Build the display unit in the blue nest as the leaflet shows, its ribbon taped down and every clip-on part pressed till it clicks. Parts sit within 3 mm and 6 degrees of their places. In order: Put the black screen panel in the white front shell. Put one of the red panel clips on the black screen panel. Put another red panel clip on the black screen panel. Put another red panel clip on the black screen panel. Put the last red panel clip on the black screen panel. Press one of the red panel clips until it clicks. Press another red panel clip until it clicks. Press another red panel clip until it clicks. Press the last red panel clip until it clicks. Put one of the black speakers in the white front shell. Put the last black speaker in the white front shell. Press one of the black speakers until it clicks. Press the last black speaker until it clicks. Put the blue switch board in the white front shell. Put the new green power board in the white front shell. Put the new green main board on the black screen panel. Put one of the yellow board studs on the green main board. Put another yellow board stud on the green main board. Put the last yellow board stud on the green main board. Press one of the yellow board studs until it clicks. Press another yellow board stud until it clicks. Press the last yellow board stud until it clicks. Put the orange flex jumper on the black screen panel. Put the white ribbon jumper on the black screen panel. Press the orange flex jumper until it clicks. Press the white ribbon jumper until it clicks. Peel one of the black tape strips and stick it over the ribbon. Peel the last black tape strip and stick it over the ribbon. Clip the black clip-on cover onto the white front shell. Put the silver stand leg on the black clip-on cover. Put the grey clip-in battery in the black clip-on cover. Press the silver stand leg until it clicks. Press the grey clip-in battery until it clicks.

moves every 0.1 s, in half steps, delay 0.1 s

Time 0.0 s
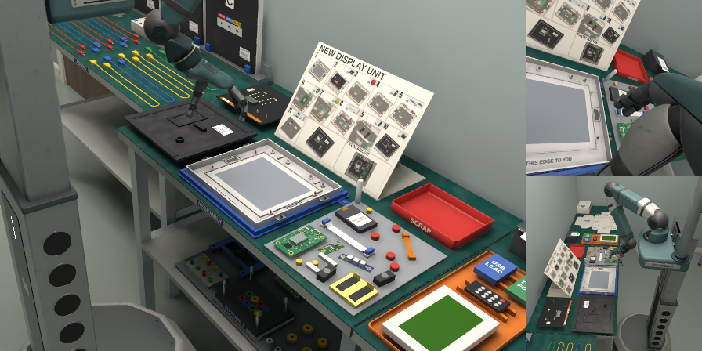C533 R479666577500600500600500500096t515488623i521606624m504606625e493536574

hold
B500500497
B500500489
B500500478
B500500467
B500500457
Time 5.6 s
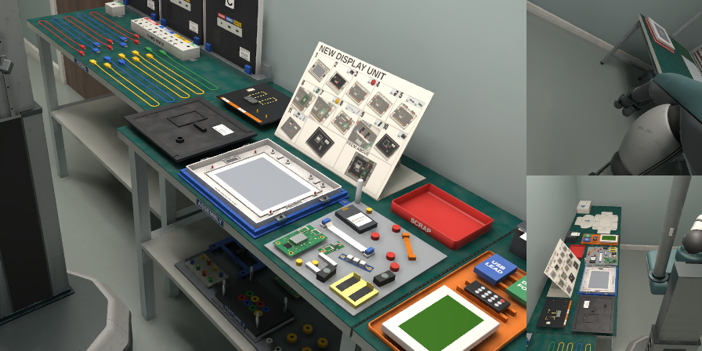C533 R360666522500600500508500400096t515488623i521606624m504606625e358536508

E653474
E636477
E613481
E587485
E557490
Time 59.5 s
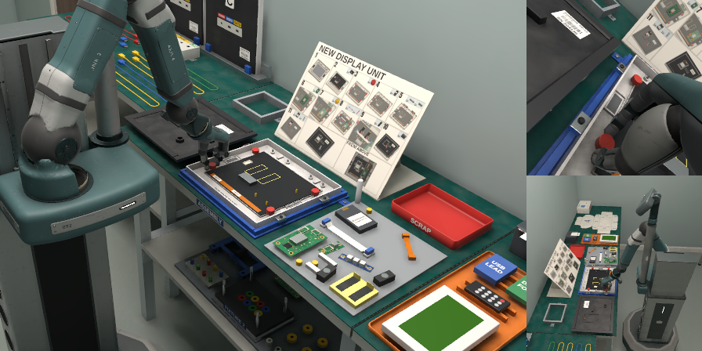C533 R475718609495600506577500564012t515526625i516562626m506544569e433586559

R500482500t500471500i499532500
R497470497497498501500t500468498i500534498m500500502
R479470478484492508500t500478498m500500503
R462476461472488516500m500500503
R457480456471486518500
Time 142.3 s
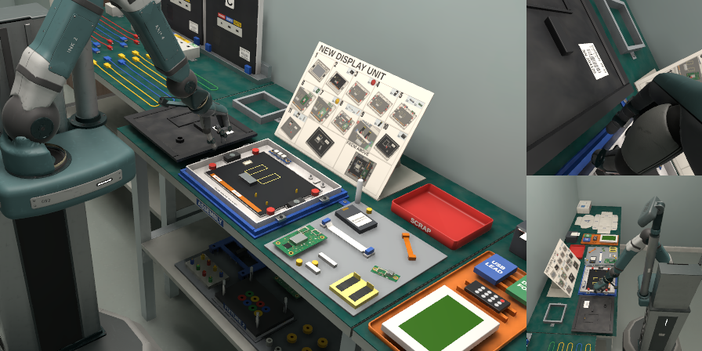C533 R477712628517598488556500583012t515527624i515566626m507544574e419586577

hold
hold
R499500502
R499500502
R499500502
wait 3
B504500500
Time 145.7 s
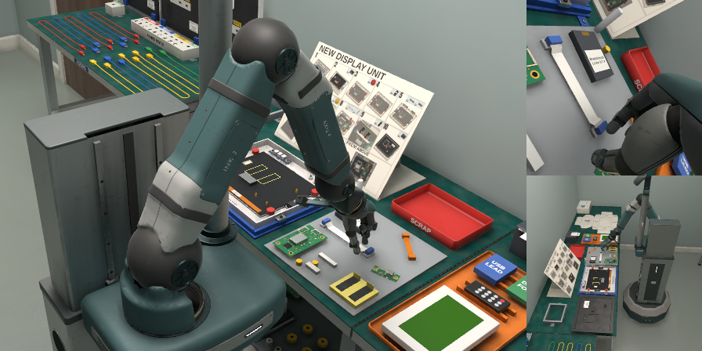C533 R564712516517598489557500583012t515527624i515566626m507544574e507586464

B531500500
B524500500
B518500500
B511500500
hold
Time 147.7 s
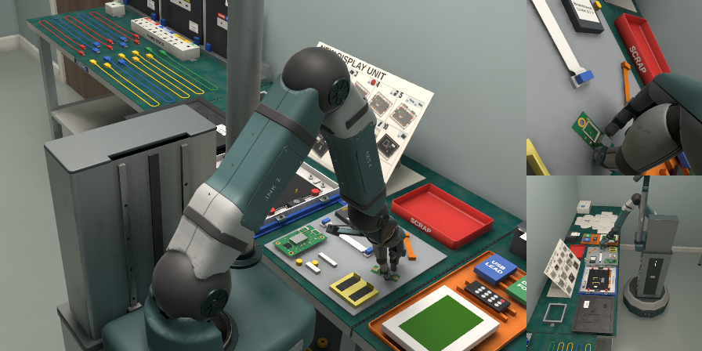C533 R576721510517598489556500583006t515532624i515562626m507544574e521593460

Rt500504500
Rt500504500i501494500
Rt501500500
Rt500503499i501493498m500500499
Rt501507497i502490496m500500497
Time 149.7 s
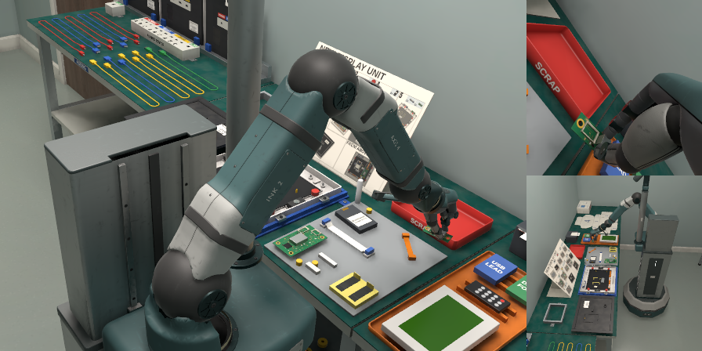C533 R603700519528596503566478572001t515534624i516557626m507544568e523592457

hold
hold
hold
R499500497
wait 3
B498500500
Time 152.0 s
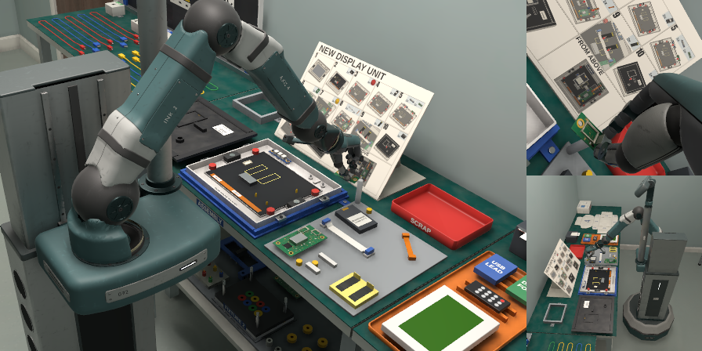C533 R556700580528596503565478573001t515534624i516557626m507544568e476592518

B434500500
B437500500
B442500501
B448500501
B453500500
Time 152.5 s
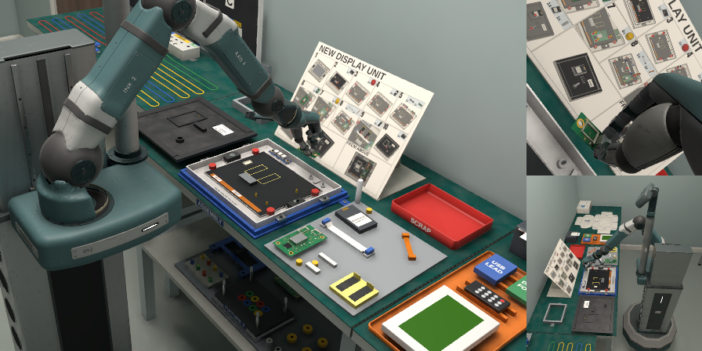C533 R535700607528596503565478573001t515534624i516557626m507544568e456592544

B460500500
B467500500
B475500500
B482500500
B491500500
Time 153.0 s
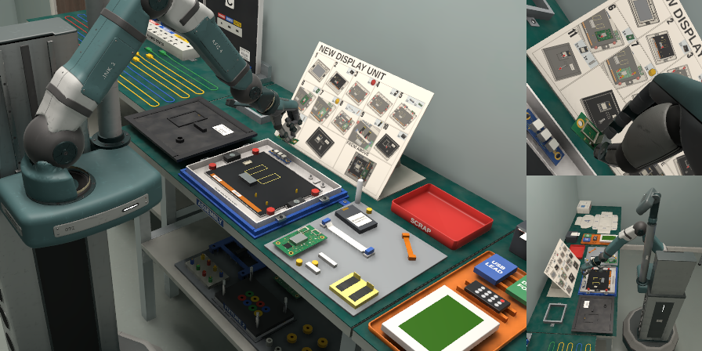C533 R525700620528596503565478573001t515534624i516557626m507544568e445592558

hold
hold
hold
hold
hold
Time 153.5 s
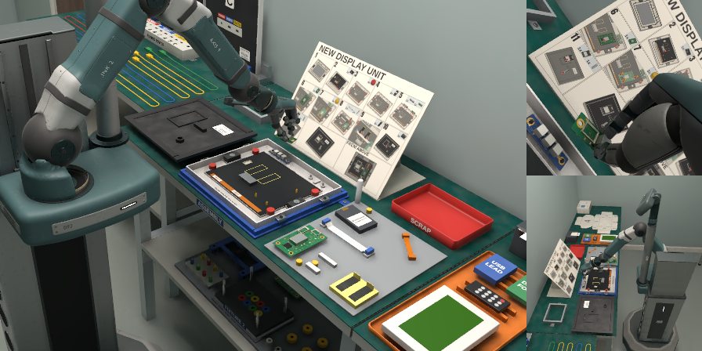C533 R524700621528596503565478573001t515534624i516557626m507544568e445592558

hold
R515508480500504500500
R533518458500510500500
R548526438500514500500
R557530427500518500500
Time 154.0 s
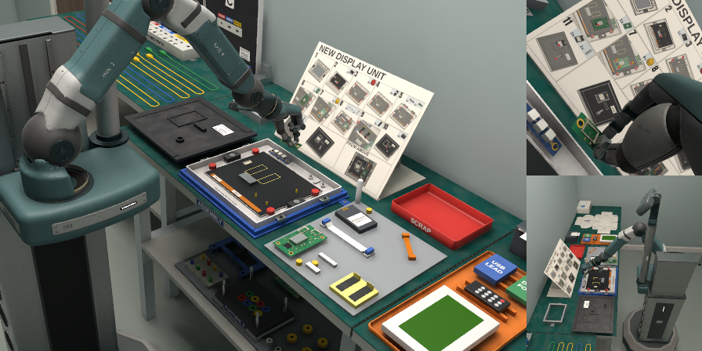C533 R531704612528596502570479568001t515534624i516557626m507544568e449594556

R561532424501518498500
R556530428501516498500
R545522441500514500500t502506498
R531516457500510500500
R517508475t502505499
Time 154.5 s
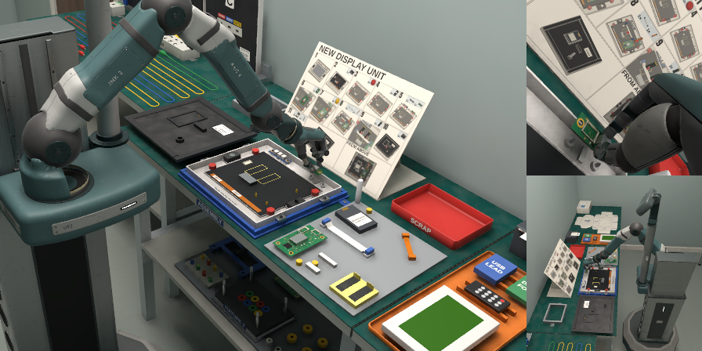C533 R544711596528596499578478558001t516534624i516557626m507544568e457599552

hold
Rt500505499
hold
R500500500
R499510502491492496500
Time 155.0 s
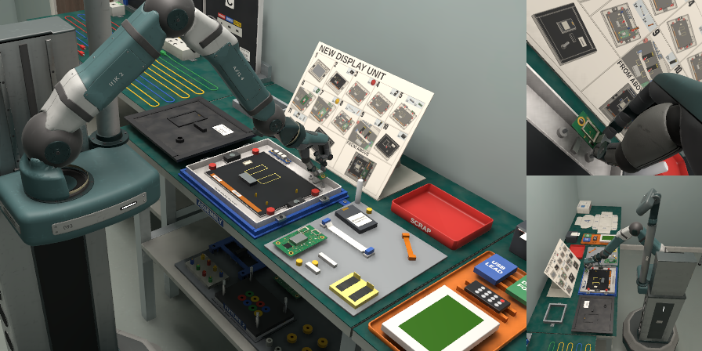C533 R544711595528596498579478558001t516534624i516557626m507544568e458599552

R499518502485484494500
R499520502489490495500
R500520500
R500518500
R500516500
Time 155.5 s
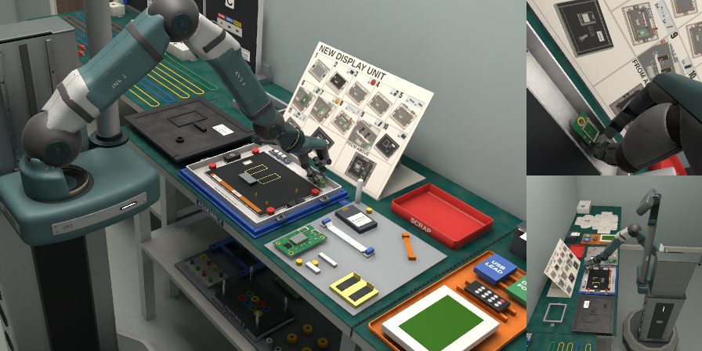C533 R545717595532595493574480565001t516534624i516557626m507544568e460602553

R498510499
hold
hold
Rt500505498i501492497m500500499
Rt500504499i500494498
R500500500t500501500i500498500m500500499
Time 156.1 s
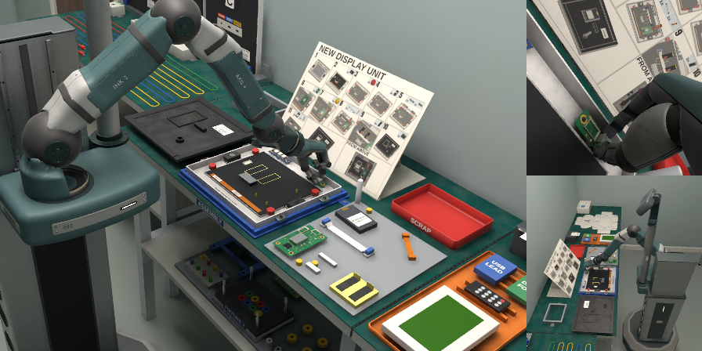C533 R544718595532595493574480565001t516535624i516558626m507544567e460603554

R500498500t500499500i500501500m500500501
Rt500496500i500503500m500500501
R500498500t500494500i500505499
Rt500493500i500508499m500500502
R498494499t499492500i499508499
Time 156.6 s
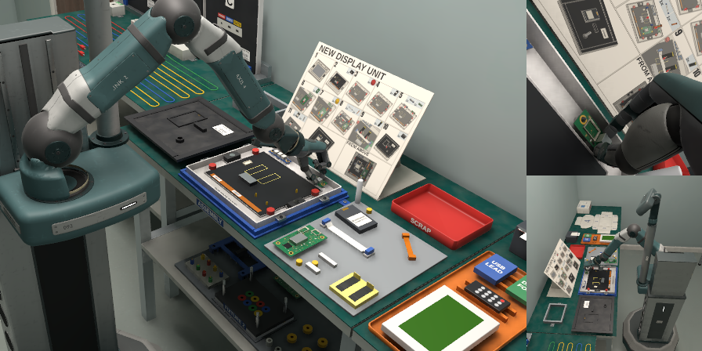C533 R544718595531595493574480565005t516532624i516559625m507544568e460603553

R498480499t500496501m500500502
R496468498t499499501i498507501m500500502
R496478498t500503501i499501501m500500502
R498492499t500503500i500498501m499500502
Ri500496500m499500502
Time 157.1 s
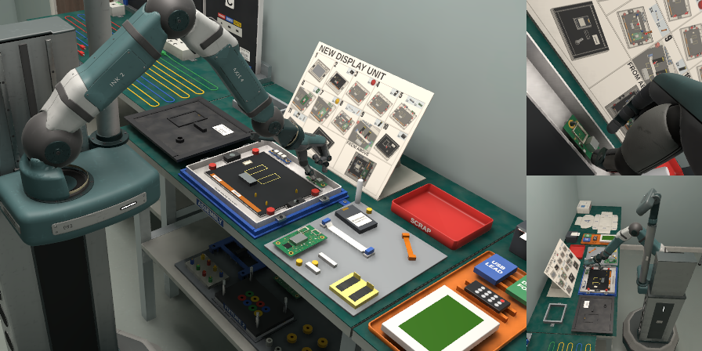C533 R544713594532595493574480565012t515529625i515567625m507544571e458600552

Rm500500502
Ri500499500m500500502
Rt500496501i500506501
Rt499483502i499520502
Rt500468501i500533500
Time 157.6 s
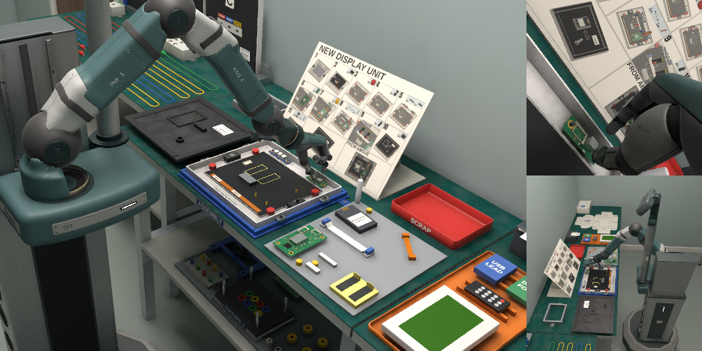C533 R544713595532595493574480565017t515526626i515571627m506544574e458600552

Rt500464498i500534497
Rt501472496i501523496
hold
Rt500494498
hold
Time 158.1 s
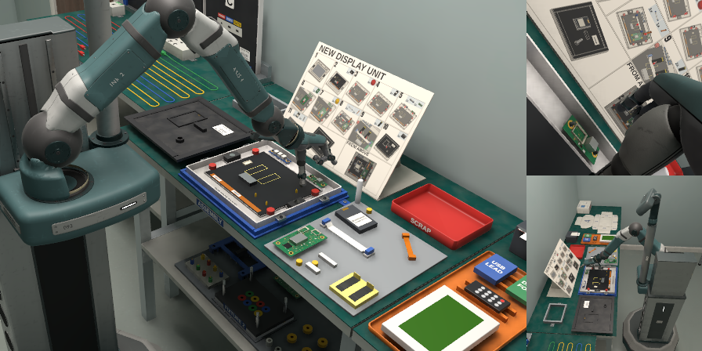C533 R544713594532595493574480565071t515488623i515605624m506544574e458600552

hold
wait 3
R474478500501500503500t500510502i500491502
R445460503504502506500t500516500i500482497
R407464504507502514500t500516498
R380482506507502518500t500512493i500487489
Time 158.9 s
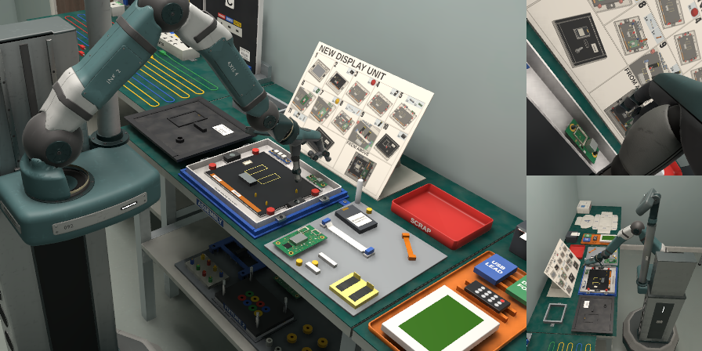C533 R535707595529596495575481564053t515499624i515591624m506544574e450592550

R367494507508502521500t500512486i500489485
R362500507508502521500t501510485i500496492
R360502508506500522500t500505491i501497493
R359502510505500524500t499501498i500500499
R363504509504498521500t499503500i500496499m500500499
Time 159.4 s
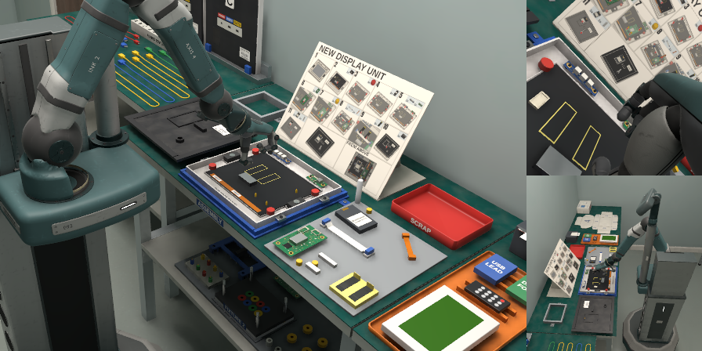C533 R499706597510599502578491562032t516515608i516579609m506544574e432581548

R372510509503496519500t500501499i500499500m500500501
R405526510502498516500t500504498i500497499m500500499
R442536508502498512500t501505499i501496499m500500497
R472528505t500499500i500502500m500500501
Rt500498499i500502499
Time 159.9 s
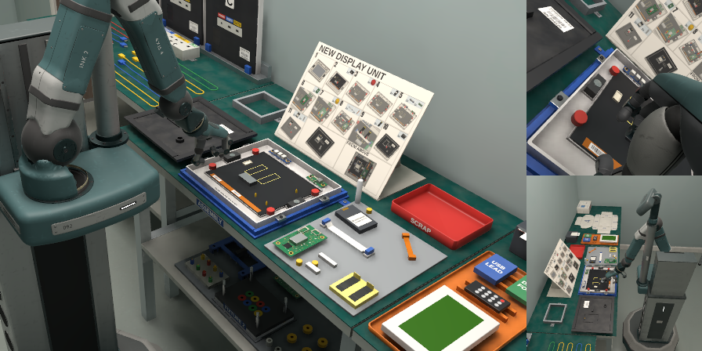C533 R474712598498600504578499563025t516519608i516575608m506544572e428580550

Rm500500502
Rt500499499
hold
hold
B502500500
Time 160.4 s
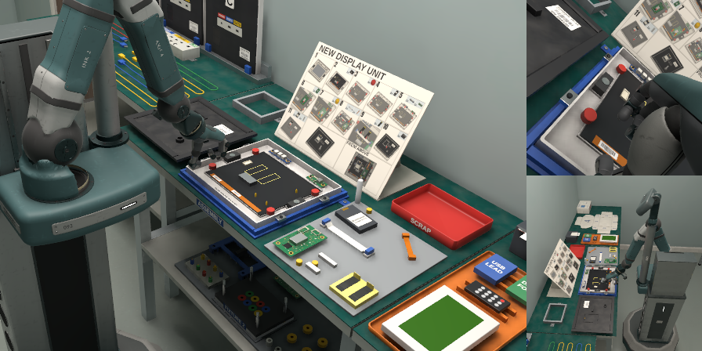C533 R473712598497600504578500563029t516516607i516578607m506544574e428580550

B510500500
B521500500
B531500500
B540500500
B549500501
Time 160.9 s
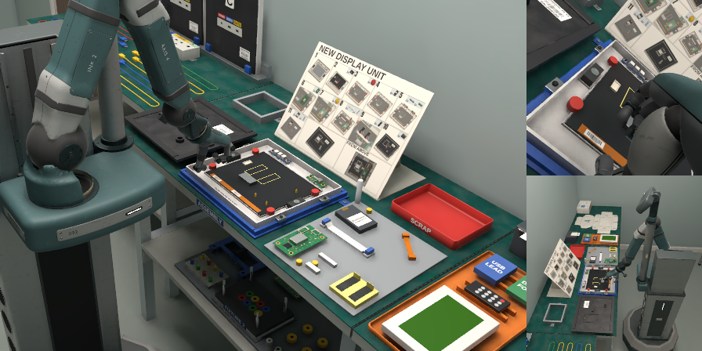C533 R479712590497600504578500563029t516516607i516578607m506544574e436580540

B556500501
B561500500
R500500500 B564500500
B567500501
B567500501
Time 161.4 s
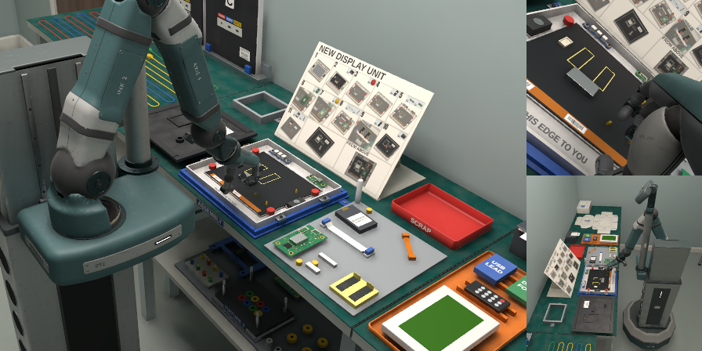C533 R499712565497600504578500563029t516516607i516578607m506544574e456580513

B565500500
B561500500
B555500501
B549500501
B541500500
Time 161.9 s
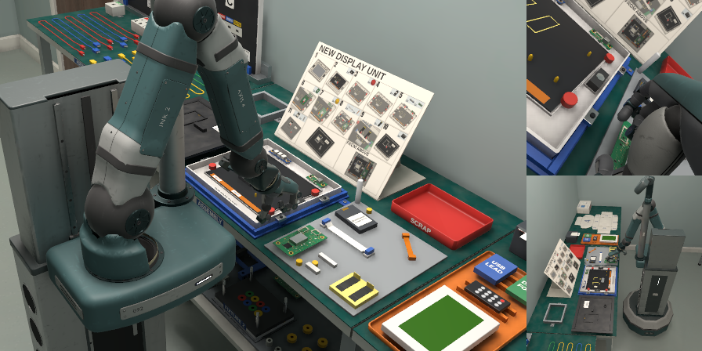C533 R520712538497600504577500563029t516516607i516578607m506544574e476580488

B532500500
B522500500
B511500500
hold
hold
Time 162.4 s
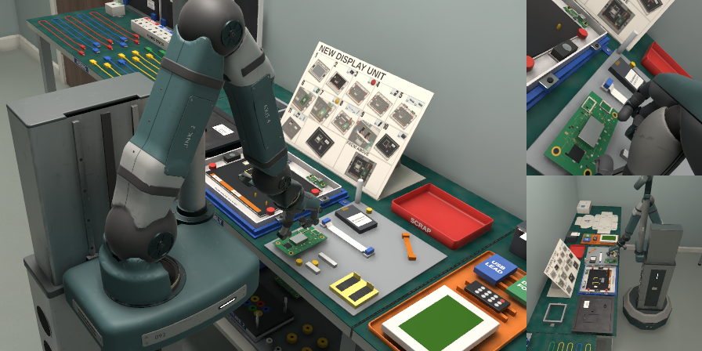C533 R528712528497600505577500563029t516516607i516578607m506544574e482580480

R502516512 B500500500
R505532519502500501500
R505536524502500501500
R504534521
R501528513500500500500
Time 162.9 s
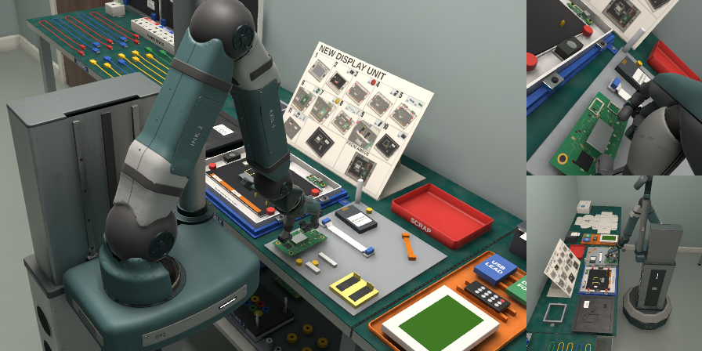C533 R528719532496600505577500564029t516516607i516578607m506544574e488585487

R500524504500500500500
R500514500
hold
hold
Rt501505500i501495500
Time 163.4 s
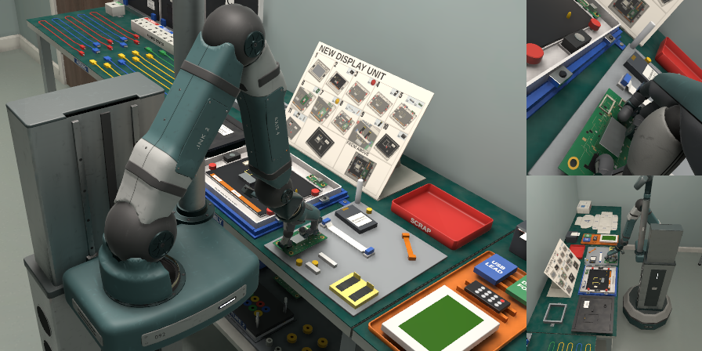C533 R528723533496600505577500564029t516516607i516578607m506544574e491587489

hold
hold
Rt500503500i500495500
Ri500495500
Rt500502500i500495500
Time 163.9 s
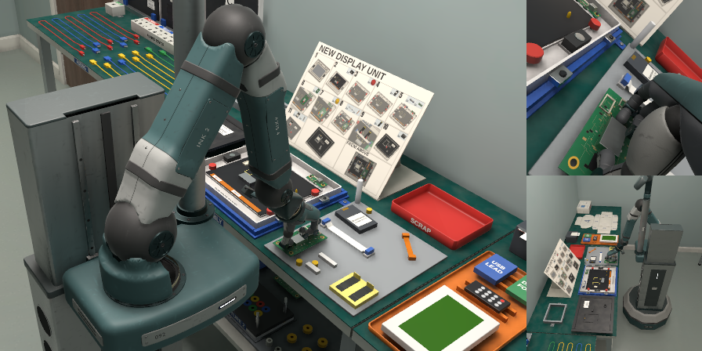C533 R528723533496600505577500564020t516522607i517571608m506544574e491587489

Rt500498500i500499500
Rt500500499i500498499m500500499
Rt500503499i500497498m500500497
Rt500505499i501495498
R500498500m500500497
R500484500t501505499i501494499m500500497
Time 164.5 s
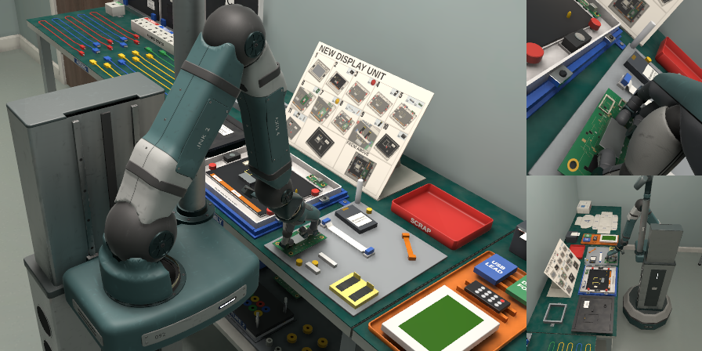C533 R528723533496600505577500564019t516522606i517569607m506544572e491587489

R502470501m500500497
R518474508i501493498m500500497
R539484515498502499500t500505498m500500497
R558490523498504499500
R566488524499504497500m500500497
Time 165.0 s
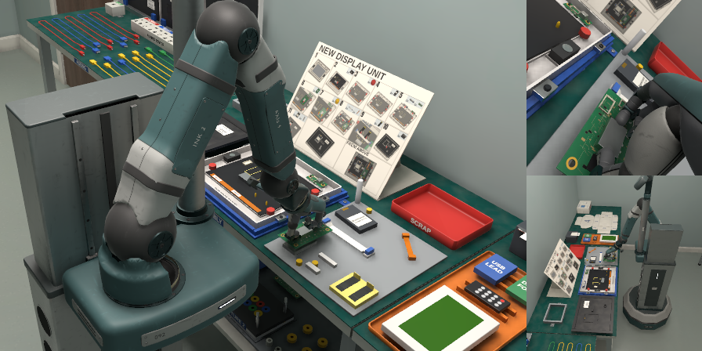C533 R534718536496600505578500563019t517523607i517569608m506544567e490586487

R559488521
R544492514499502497500m500500497
R524496506
hold
hold
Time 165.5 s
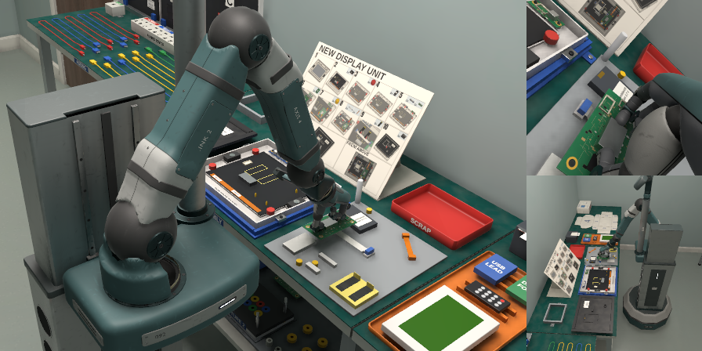C533 R546716540498600504579499562019t517523607i517569608m506544563e493588487

hold
hold
B492500500
R500498500 B478500500
B464500500
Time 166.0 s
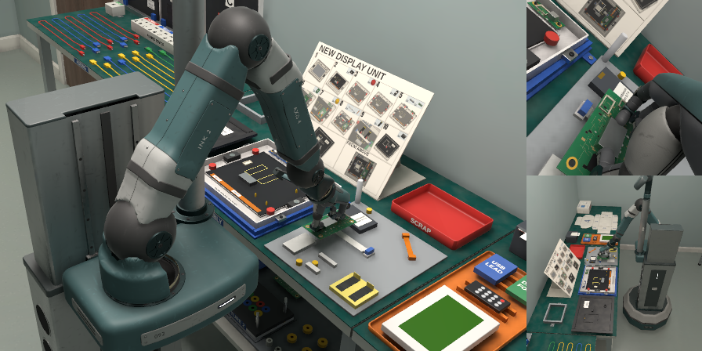C533 R544716543498600504579499561019t517523607i517569608m506544563e490588491

B453500500
B445500499
B442500499
B445500499
B451500499
